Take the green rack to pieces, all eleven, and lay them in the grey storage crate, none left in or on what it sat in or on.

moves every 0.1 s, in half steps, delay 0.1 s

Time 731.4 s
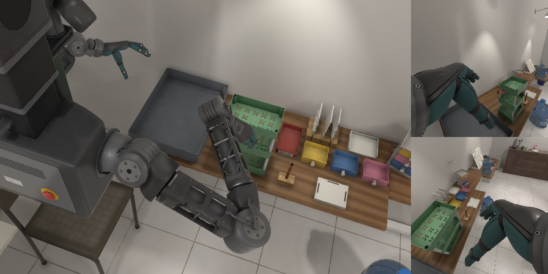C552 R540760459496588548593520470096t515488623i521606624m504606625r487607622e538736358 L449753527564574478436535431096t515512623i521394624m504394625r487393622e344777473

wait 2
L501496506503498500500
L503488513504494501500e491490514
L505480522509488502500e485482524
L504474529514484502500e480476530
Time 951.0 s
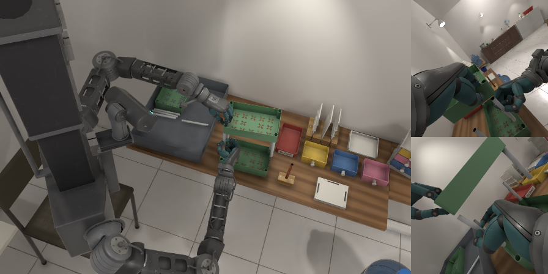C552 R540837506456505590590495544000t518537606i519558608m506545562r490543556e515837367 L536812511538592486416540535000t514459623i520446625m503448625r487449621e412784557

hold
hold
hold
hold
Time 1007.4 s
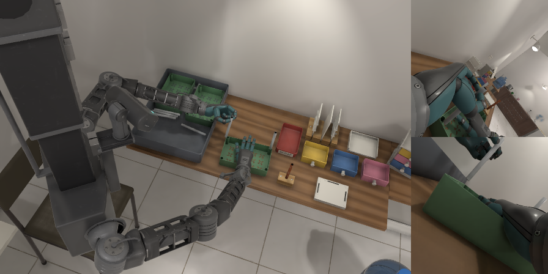C552 R567882515516585551522447582030t556604574i527643597m504655600r483644598e514815401 L548833530560508420420501440000t520465606i519445608m506455562r489457556e411812556

Rm500501499 L494506497
Rm500498503r500499501
Rm500498503 L494504497
Ri499483516m500499502r500499502 L494494497
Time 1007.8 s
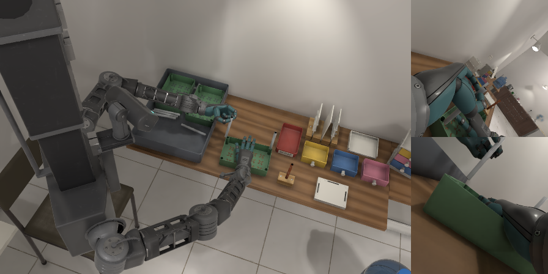C552 R567882515515585550523448582030t556604574i527645595m504654600r482645597e514815401 L548834531560508420420501440000t520465606i519445608m506455562r489457556e411812556

L493486496
Rm500499501 L492470497
Ri499482516m500499501r500497504 L490454499501498501500
L475454503506496506500
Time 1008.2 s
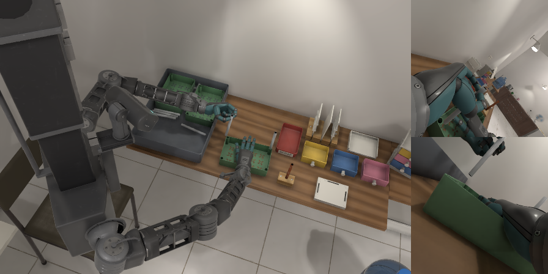C552 R567882515515585550522447582030t556604574i527644596m504654602r482647595e514815401 L547830531560508420420501440000t520465606i519445608m506455562r489457556e410810556

Rm500500501r500496505 L456468510511492511500
Rm500501500r500495505 L445482515514490514500
Rr500495506 L443494514515490516500
Rm500501499r500496504 L446502511515490516500
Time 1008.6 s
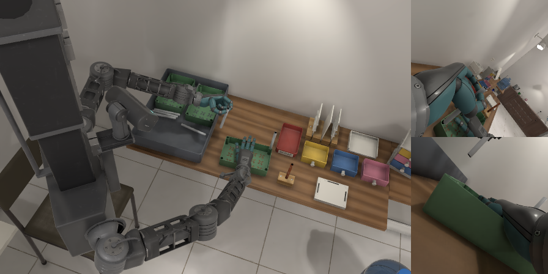C552 R567882515516585551522447582030t556604574i527643597m504655600r482645597e514815401 L539822534564520425424500435000t520465606i519445608m506455562r489457556e399797559

Rm500499501r500498501 L449502511514490514500
Ri498484515m500498502r500498501 L452502511514490514500
Rm500499501r500498502 L452502511513492513500
Rm500499500 L452502511514492511500e462468493
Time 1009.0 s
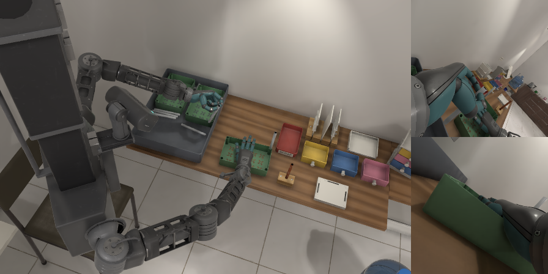C552 R567882515515585550523447582030t556604574i527644596m504655601r482644597e514815401 L529822537566535434429500429000t520465606i519445608m506455562r489457556e390786558

Rm500498502 L443502517518488516500e445494492
Rm500497502r500497503 L432504519520484520500e431532492
Rm500499501 L422504518522484523500e425560490
Rm500499501r500497503 L419504518524486524500t501486493i503515489
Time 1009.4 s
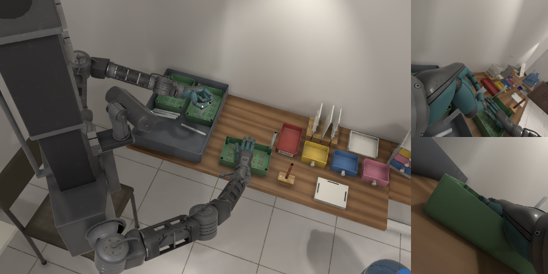C552 R567882515515585550522448582030t556604574i527644596m504653602r482645597e514815401 L519822542568548444436502423000t520465606i519445608m506455562r489457556e380788557

Ri499482517m500501500r500497504 L421504519524484524500
Rr500496504 L421504522525482523500e448544481
Rm500499501r500497504 L428510521527482524500e462522484
Ri499481517m500499502r500498503 L438518519525482526500e476506490
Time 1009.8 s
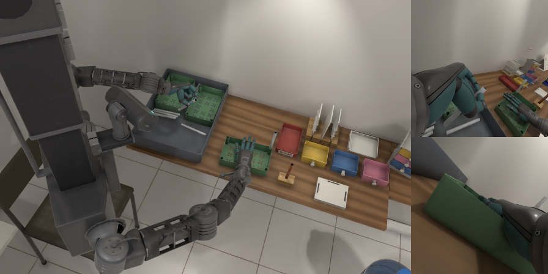C552 R567882515515585550522447582030t556604574i527644596m504654601r482644598e514815401 L501823548563570466446507416000t520465606i519445608m506455562r489457556e365802552

Rr500497503 L450524515525484523500
Rr500498503 L459534512525484523500
Rm500499501 L467542510525482523500
Rm500498503 L474544508525482523500
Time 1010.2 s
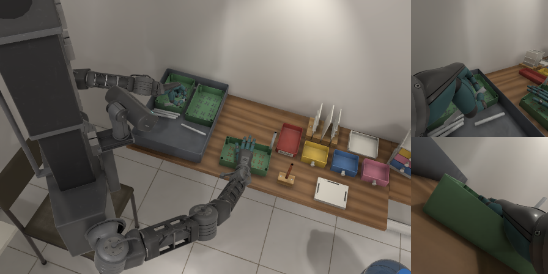C552 R567882515515585551522447582030t556604574i527643597m504655600r482645597e514815401 L491830553552584488455515412000t520465606i519445608m506455562r489457556e364801552

Rm500498502r500497503 L476548507524482524500
Rr500497503 L476548507524482524500
Ri499483515r500497503 L476548507525482523500
Rm500499501 L476550507525482523500
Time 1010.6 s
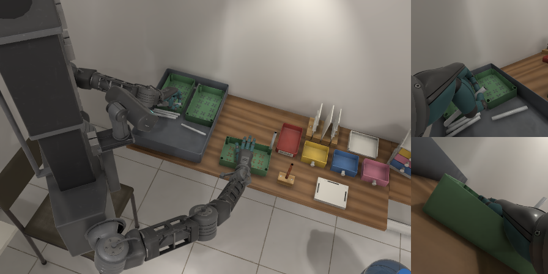C552 R567882515515585551522447582029t556604574i527643597m504654602r482645597e514815401 L487838556539592508463523410000t520465606i519445608m506455562r489457556e369798554

Rm500498501 L476550507524482524500
Re487524510 L477550508524482524500e559488515
L479550507522484523500e561496513
L479556504520486520500t500486493
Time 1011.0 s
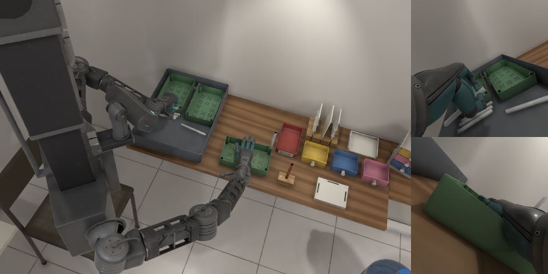C552 R567882515515585551522447582029t556604574i527643597m504652603r482645597e514815401 L482849559521593530470535411000t520465606i519445608m506455562r489457556e381794557

Rm500501500 L483560503515490513500
L487568501508494509500
Rm500501499r500497503 L490570499
L493566496
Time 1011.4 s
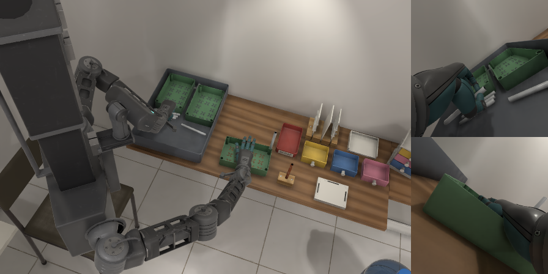C552 R567882515515585550522447582029t556604574i527643597m504653602r482645597e514815401 L479861561509591541473542413000t519465606i519445608m506455562r489457556e392795559

Re487524510 L493552496e517522500
L493536496501500501500t500487493i503514490e508520500
Ri499483516 L492520497t500494497i501507496e503512500
Lt500501500i500499500
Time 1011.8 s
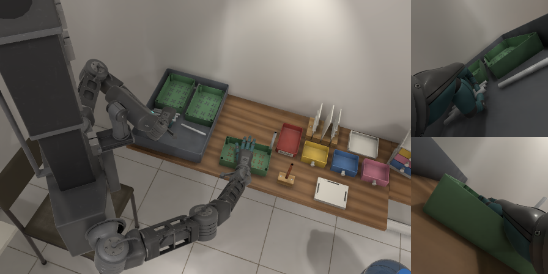C552 R567882515515585550523447582029t556604574i527643597m504653602r482644598e514815401 L479872561508590542473542414000t519465606i519445608m506455562r489457556e396799559

Lt501503500i500498500
Lt501504501i500496500
Lt499507501i499492499m500501504r500501503
Lt498505500m500501506r500502506
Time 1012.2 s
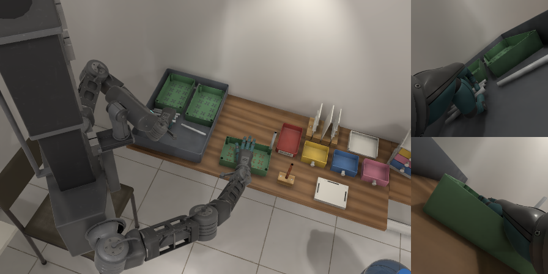C552 R567882515515585550522448582030t556604574i527644596m504653601r482645597e514815401 L479873561508590542473543414004t520468607i519442608m506455562r489457556e396799559

Ri498481517 Lt498501499m500499507r500502508
Li500499500m500500506
Rr501498502 Lm500500506r500501504
L493504496t499500500
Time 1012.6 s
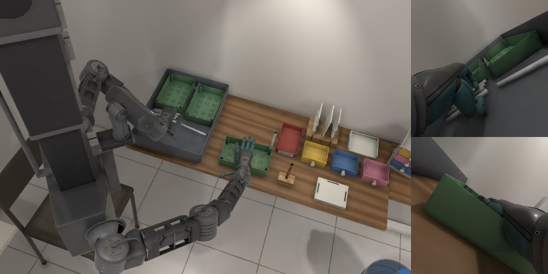C552 R567882515515585550522447582029t556604574i527644596m504653601r482644598e514815401 L479873561508590542473542414010t518471606i518435607m506456571r490460564e396799559

Rr501498503 Lr500500502
Rr500499502
Rr500498503 Lt499503500i500498500
L496494496497500497500
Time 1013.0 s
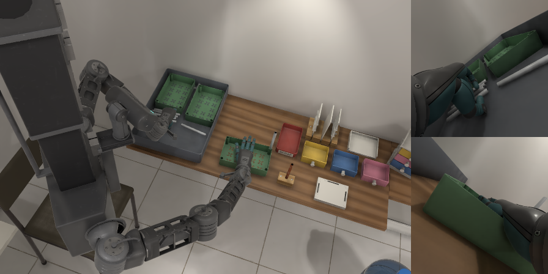C552 R567882515515585550522447582029t556604574i527644597m504653601r483645597e514815401 L479873561508590542473542414010t517471606i518435608m506456574r490460566e396799559

R485548490497500503500r500498502 L500480494496502496500t499503501
R483548489497500506500i499482516 L506454492492506491500
R482550490499500507500i499482516r500498502e486532506 L513428490486510486500t501500500
Rr500497503e484534504 L520418486480512483500
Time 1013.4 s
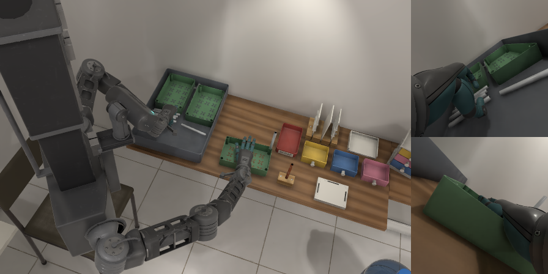C552 R566882515514585551523447582029t556604574i527643597m504653601r482645597e514815401 L481865560514592537473540412014t516474607i518433608m506456574r490460566e392798559

R483550489 L528420480479514481500
L543434469479516481500
Rr500497503 L554450458478516480500
Rr500497504 L564462451475516480500
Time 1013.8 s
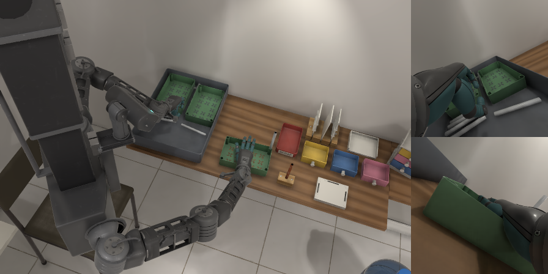C552 R566882515513585551524447582029t556604574i527643597m504653601r482645597e514816400 L491849555530593520468530410013t517473606i518433608m506456574r490460566e384795558

L570470445475518480500
L573476443476518481500
L574478441475518480500e548482500
L574478444475518480500e544486502
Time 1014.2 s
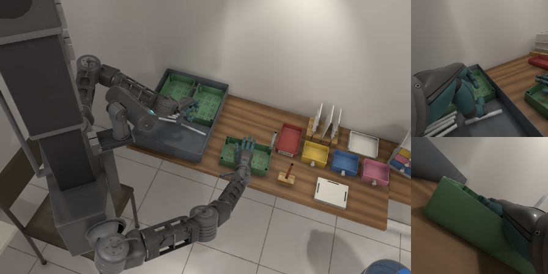C552 R566882515513585551524447582029t556604574i527643597m504653601r482646597e514816400 L509841543545590499460518410013t517473606i518433608m506456574r490460566e392793559

L574476444475518480500e547492499
Ri499483515 L574482444475518480500e547498499
Rr500496505 L575482448475518480500e550500496
L574488455476516479500e552500493
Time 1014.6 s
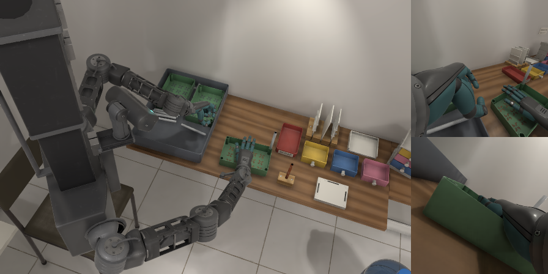C552 R566882515513585551524447582029t556604574i527643597m504653601r482646597e514816400 L527835531556579476450509414013t517473606i518433608m506456574r490460566e402791559

Rr500496504 L575496465476514479500
Rr500497504 L578506477476514476500
R483550489497500503500r500496504 L578516488476512476500
Rr500495505 L578522494478512474500
